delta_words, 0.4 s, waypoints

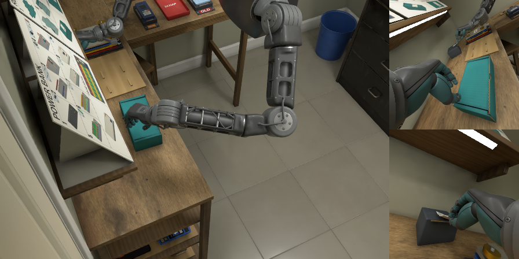R -511 1212 1297, -59 66 -46, -71 -70 -9, 0, tips 15 40 123, 23 52 124, 6 55 125, -10 40 61. L -189 1191 926, -18 98 11, 82 21 -54, 25, tips 15 -27 124, 21 -67 126, 4 -67 125, -13 -67 121. Base. Camera 2110, 0 80 60, 100 0 0

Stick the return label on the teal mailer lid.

R right 30 up 29 away 32 tipaway 0t500501500i500498499m500499501r500500497 L right 1 away 1 open 1t500500500i500500500m500500500r500499501 B500500500
